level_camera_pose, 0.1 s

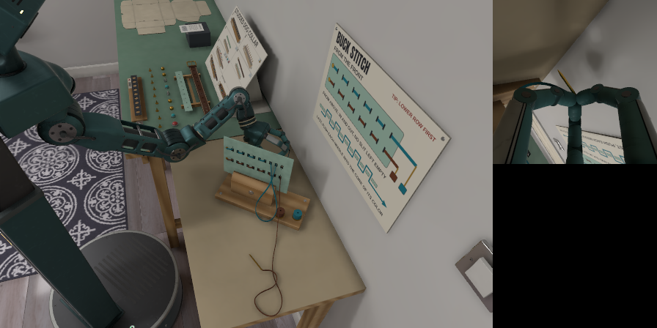R 172 807 793, 86 37 -35, 47 -84 29, 1, tips 0 -7 137, 10 6 137, -7 4 137. Base. Camera 889, 3 74 67, 100 -4 0
R543702448586537465547416529001t500500500i500500500m500500500 B500500500

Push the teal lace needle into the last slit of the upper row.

R542701447587536465550431553000t500512490i482489485m516491485
